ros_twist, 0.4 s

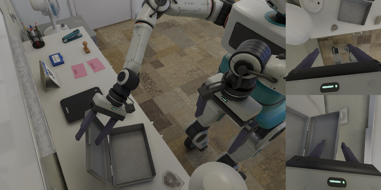R 741 -105 196, 74 16 -66, 67 -22 70, 70. L 418 142 343, 0 0 -100, 0 -100 0, 128. Camera 754 316 856, -33 -58 -75, -87 49 0

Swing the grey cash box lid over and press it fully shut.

right_twist: {linear: {x: -0.020, y: 0.008, z: -0.043}, angular: {x: 0.00, y: 0.00, z: 0.00}}
right_gripper: {position: 0.070}
left_twist: {linear: {x: 0.000, y: 0.000, z: 0.000}, angular: {x: 0.00, y: 0.00, z: 0.00}}
left_gripper: {position: 0.128}
